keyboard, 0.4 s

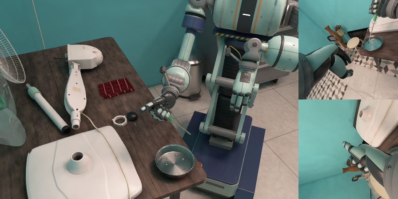R 46 701 761, 19 -36 -91, -73 57 -38, 0, tips 68 94 80, 22 39 60, 5 37 57, -12 34 50. L 318 768 891, 0 100 0, 32 0 95, 22, tips 16 -29 123, 23 -66 124, 6 -67 124, -10 -40 65. Camera 982, 0 64 77, 100 0 0

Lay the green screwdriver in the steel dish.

R> a35 f59 w44 i2 e6 l25 L> a74 f14 w4 q4 z9 index -1 -1 0 ring 0 1 0
